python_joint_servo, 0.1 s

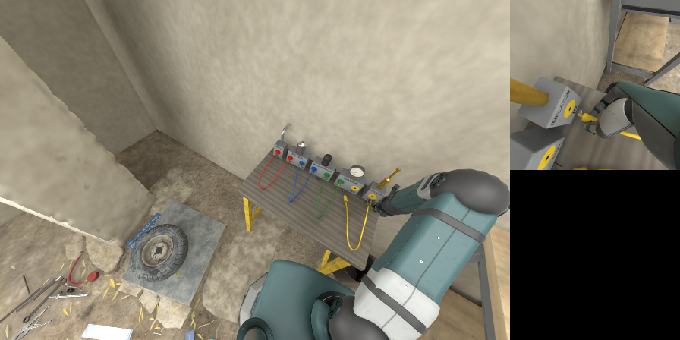R joints 17 54 102 -2 99, 638 -144 54, 59 44 -67, -9 -80 -60, 3, tips 16 35 124, 16 61 126, 7 45 63. Torso joints 671. Base. Camera 7 207 856, 55 28 -79, 45 -89 0
arm.servo_j([0.297, 0.937, 1.786, -0.037, 1.733])
arm.gripper.move(0.003)
arm.move_thumb(0.016, 0.035, 0.124)
arm.move_index(0.016, 0.061, 0.126)
arm.move_middle(0.007, 0.045, 0.063)
torso.move(0.671)
base.move(0.000, 0.000, 0.000)

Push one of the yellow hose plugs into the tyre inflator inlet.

arm.servo_j([0.298, 0.937, 1.776, -0.028, 1.730])
arm.gripper.move(0.000)
arm.move_thumb(0.018, 0.044, 0.121)
arm.move_index(0.017, 0.051, 0.123)
